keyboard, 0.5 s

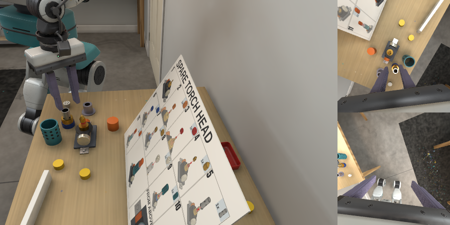R -673 268 692, 0 100 0, -95 0 32, 128. L -256 442 573, 0 100 0, -72 0 -70, 39. Base. Camera 547, 4 63 78, 100 -6 0

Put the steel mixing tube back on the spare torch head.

L> a13 f9 w10 q21
